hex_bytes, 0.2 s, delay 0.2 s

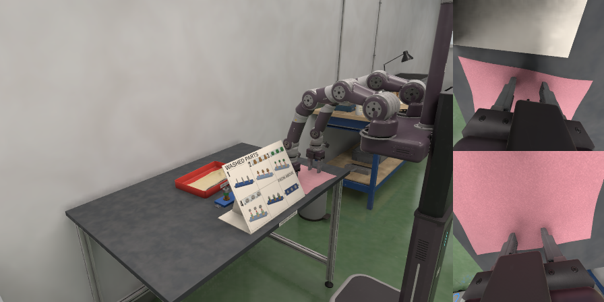R 481 748 1684, 0 100 0, -67 0 74, 50. L 309 748 1524, 0 100 0, -67 0 74, 50. Base. Camera 761, -1 34 94, 100 4 0

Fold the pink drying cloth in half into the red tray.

8067FB7F58057F98028F77F88097FF80D80C8018A7800800800
